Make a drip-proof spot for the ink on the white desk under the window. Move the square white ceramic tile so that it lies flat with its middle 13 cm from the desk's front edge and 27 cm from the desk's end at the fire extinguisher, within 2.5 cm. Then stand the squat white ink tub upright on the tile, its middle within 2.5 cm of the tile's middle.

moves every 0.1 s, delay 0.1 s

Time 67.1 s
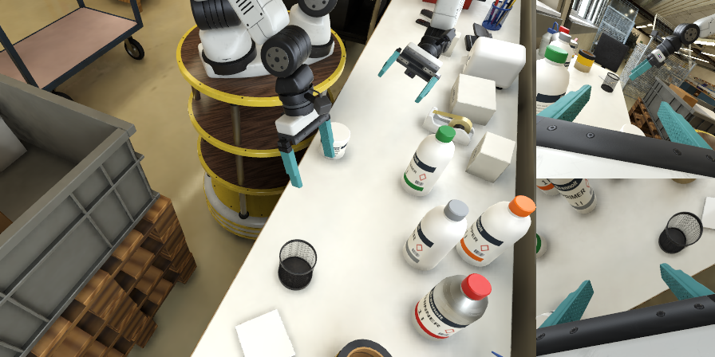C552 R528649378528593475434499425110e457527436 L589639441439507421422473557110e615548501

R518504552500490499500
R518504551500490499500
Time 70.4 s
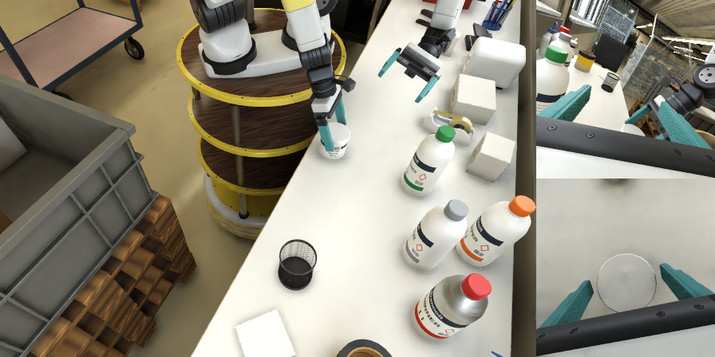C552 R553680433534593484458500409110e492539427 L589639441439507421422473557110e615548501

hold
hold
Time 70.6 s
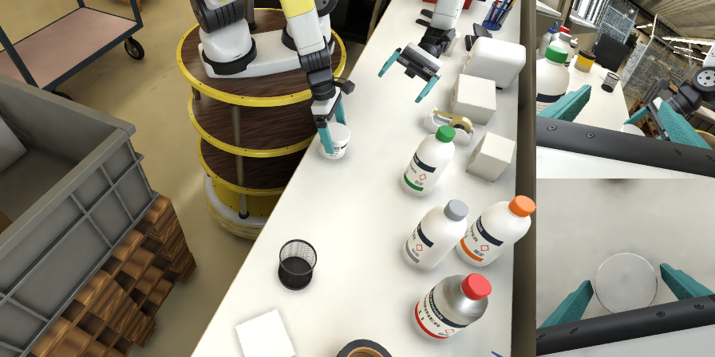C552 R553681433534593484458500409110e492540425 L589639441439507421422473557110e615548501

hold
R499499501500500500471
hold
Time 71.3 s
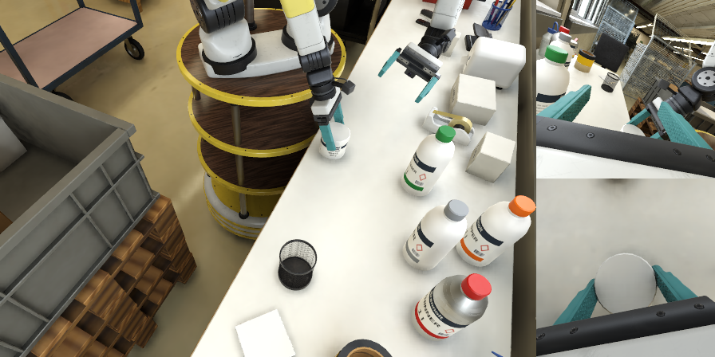C552 R553681433534593484458500409086e493540425 L589639441439507421422473557110e615548501

R499496501
R499490500
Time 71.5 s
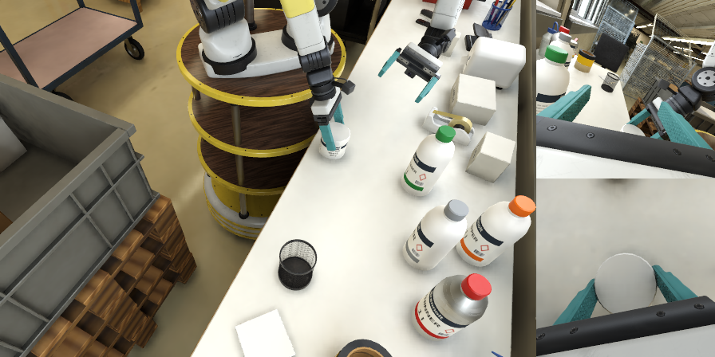C552 R553681433534593484458500409086e493540425 L589639441439507421422473557110e615548501

R497481497
R495472491
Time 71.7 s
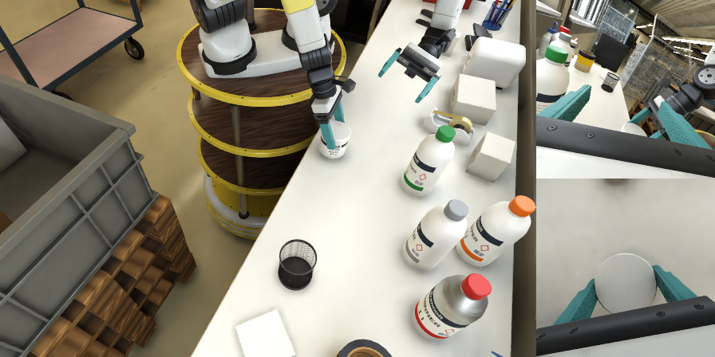C552 R553678432534593484458500409086e492539427 L589640441439507421422473557110e615548501

R491467480
R486468468500500500500
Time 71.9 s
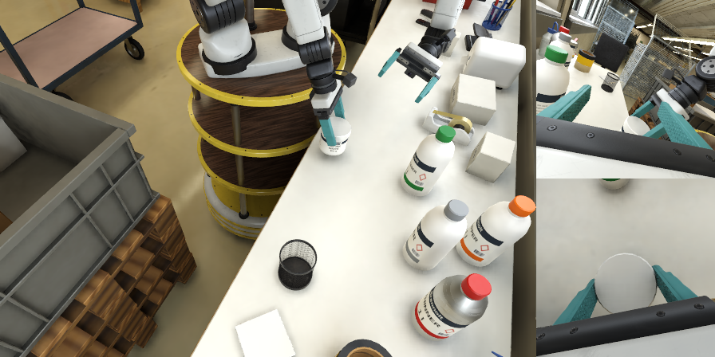C552 R551672430534593484458500409086e489533432 L589639441439507421422473557110e615548501

R484474460500501500500
R485481459499502500500
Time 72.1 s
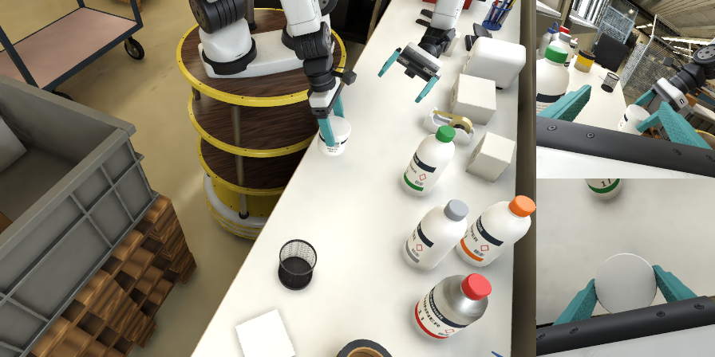C552 R548666422534593485458500409086e486526441 L589639441439507421422473557110e615548501

R487486466499503500500
R489491476499504500500
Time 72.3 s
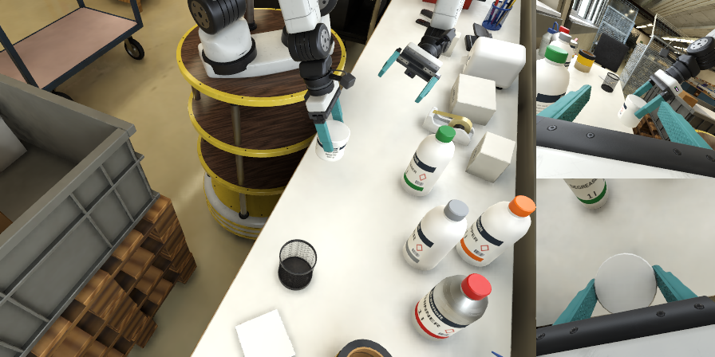C552 R545662413534593484457500410086e488522448 L589639441439507421422473557110e615548501

R492495486
R495498495
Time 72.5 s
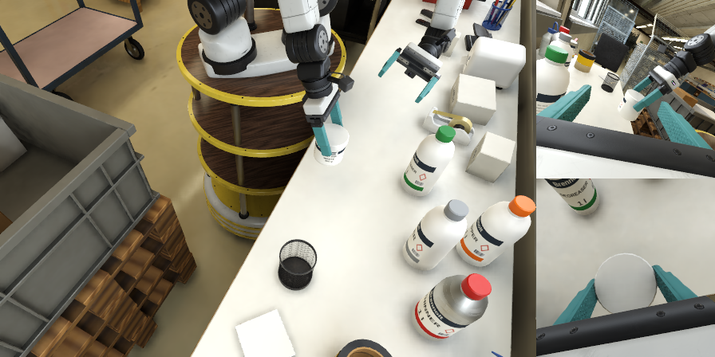C552 R544661408534593483454500411086e490521452 L589639441439507421422473557110e615548501

hold
hold
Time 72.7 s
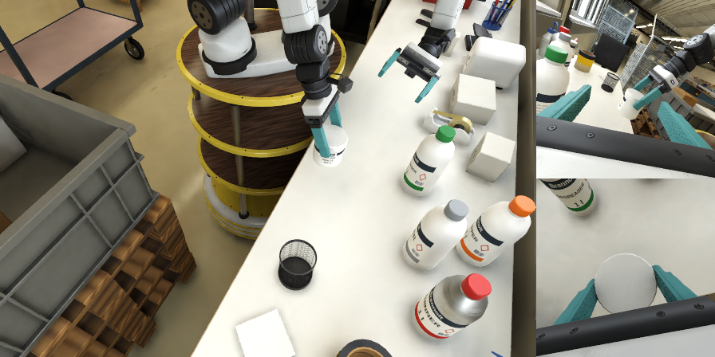C552 R543661408533593483454500411086e490521452 L589639441439507421422473557110e615548501

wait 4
R496497495500501500500
R493495487500502500500
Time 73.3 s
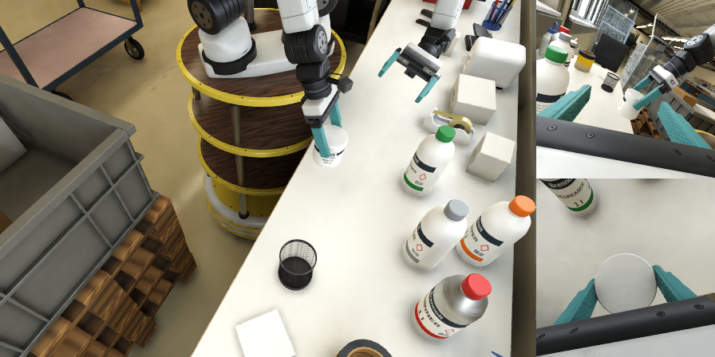C552 R543661408533593483454500411086e490521452 L589639441439507421422473557110e615548501

R490491477500504499500
R486489468500507500500
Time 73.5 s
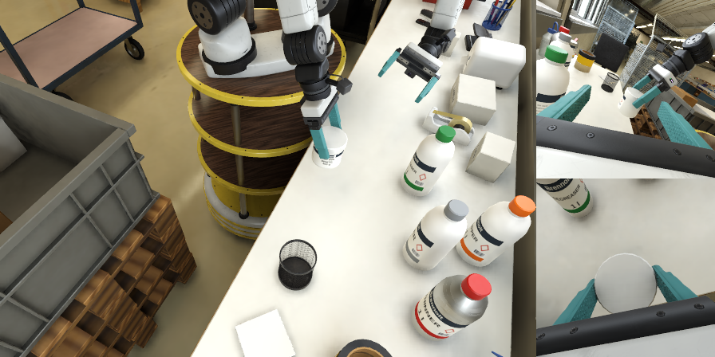C552 R542660405533593482453500412086e491521452 L589639441439507421422473557110e615548501

R483486460499509500500
R481485455499511500500
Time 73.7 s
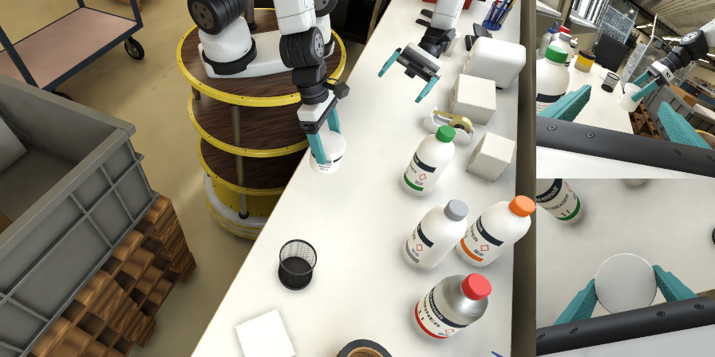C552 R539658398532593481449500414086e492522453 L589639441439507421422473557110e615548501

R480484452500513500500
R480484452500514500500
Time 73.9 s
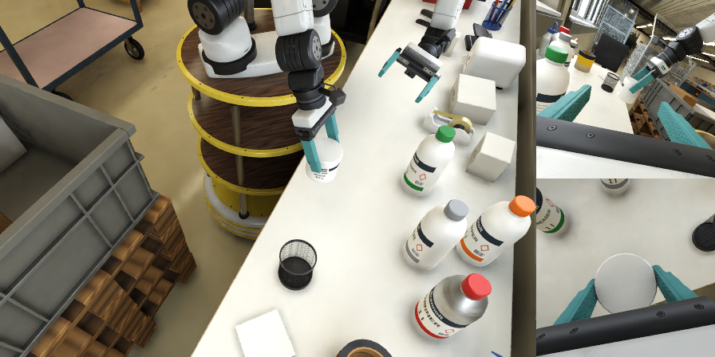C552 R535655388531593478442500419086e494522453 L589639441439507421422473557110e615548501

R480485452499515500500
R480487452499515500500
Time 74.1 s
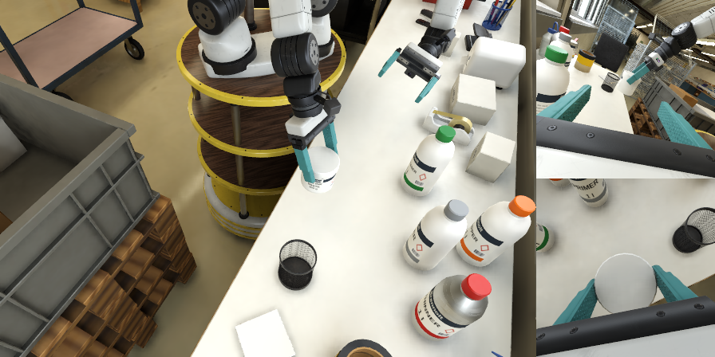C552 R531652377528593476433501425086e497524452 L589639441439507421422473557110e615548501

R480489452499515500500
R479491451499515500500
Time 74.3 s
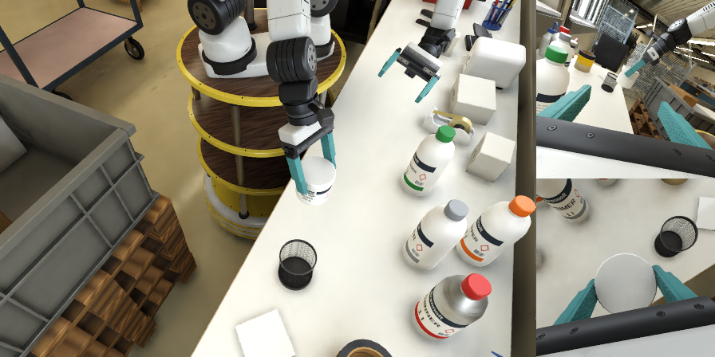C552 R527649366525593473425500434086e500526449 L589639441439507421422473557110e615548501

R479493451499515500500
R479495451499514500500
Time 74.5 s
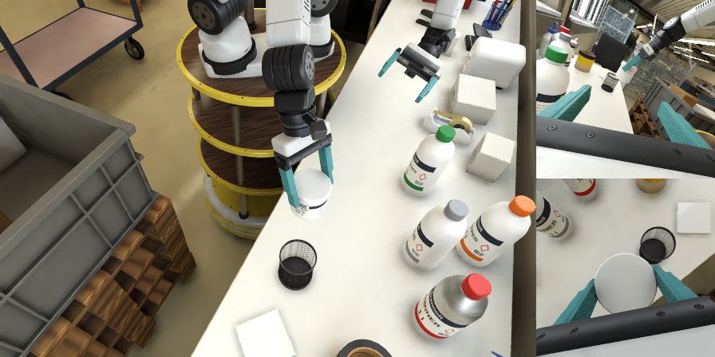C552 R523648355521593470418500443086e503530445 L589639441439507421422473557110e615548501

R479497452499513500500
R479499452499512499500
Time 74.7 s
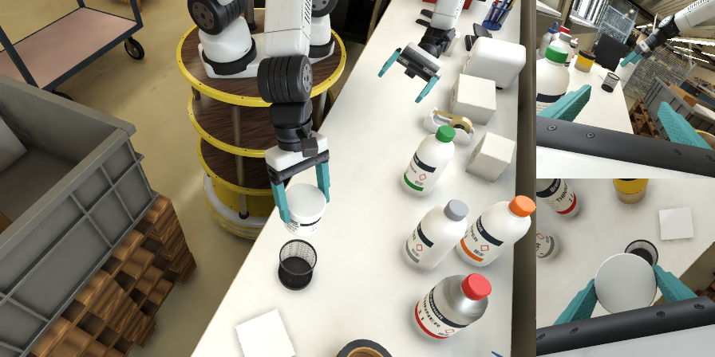C552 R518647344518593468412500452086e506535440 L589639441439507421422473557110e615548501

R479501452499509499500
R480503452499507500500
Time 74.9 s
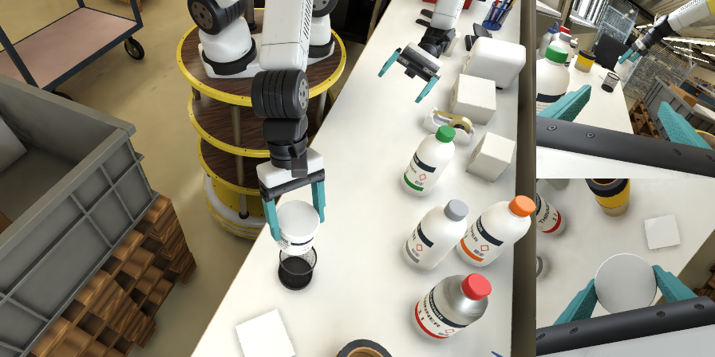C552 R514647333515593466408500460086e508540434 L589639441439507421422473557110e615548501

R480506453
R481510454
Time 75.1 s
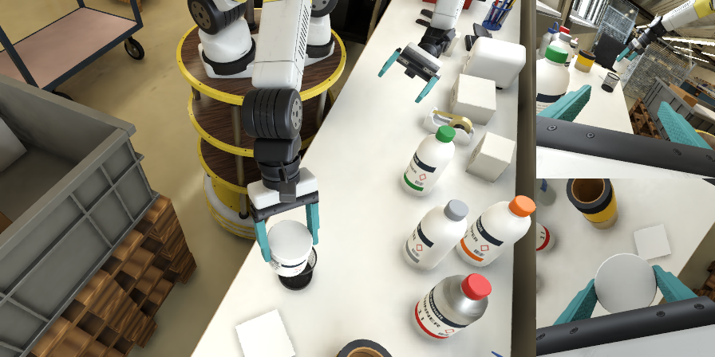C552 R510648323513593465406500465086e508547426 L589639441439507421422473557110e615548501

R481517456
R483525460
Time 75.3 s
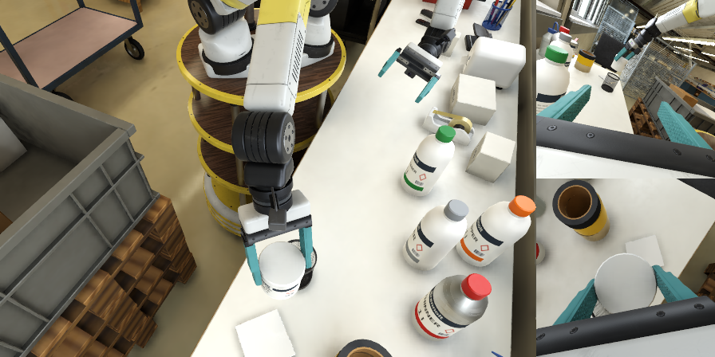C552 R506651312513593465406500466086e505555418 L589639441439507421422473557110e615548501

R486533467
R489537474
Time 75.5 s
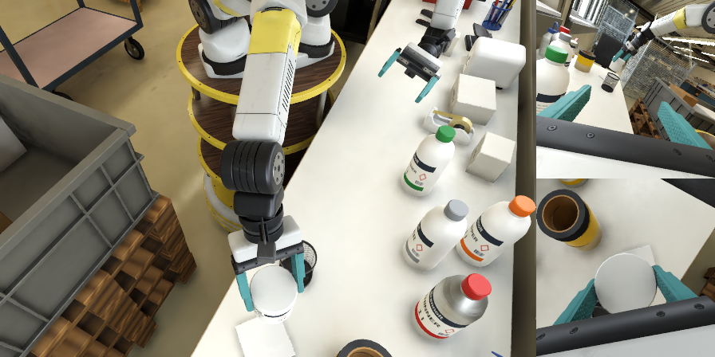C552 R502657303513593465406500466086e502565410 L589639441439507421422473557110e615548501

R494536484
R496532492
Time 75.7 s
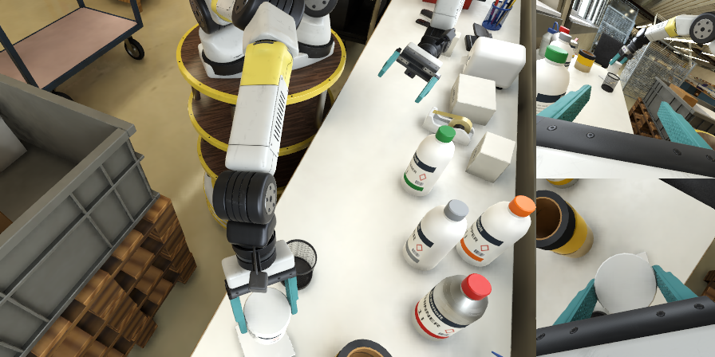C552 R500665297513593465406500466086e498574404 L589639441439507421422473557110e615548501

R498523498
R499515500
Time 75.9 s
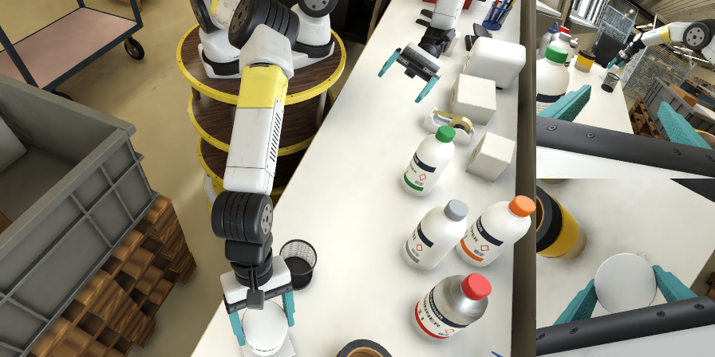C552 R499673294513593465406500466086e497580402 L589639441439507421422473557110e615548501

R500509501
R500507501
